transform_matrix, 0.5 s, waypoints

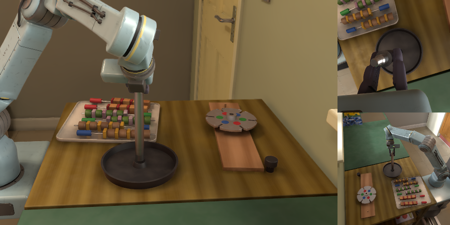R 501 -193 215, 13 64 -76, 98 -21 0, 21. Base. Camera 472 -958 510, 10 90 -42, 99 -11 2
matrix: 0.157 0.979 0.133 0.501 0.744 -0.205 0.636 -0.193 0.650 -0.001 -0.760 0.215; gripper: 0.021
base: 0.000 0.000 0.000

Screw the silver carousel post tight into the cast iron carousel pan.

matrix: 0.237 0.954 0.182 0.507 0.745 -0.299 0.596 -0.195 0.623 -0.006 -0.782 0.214; gripper: 0.035
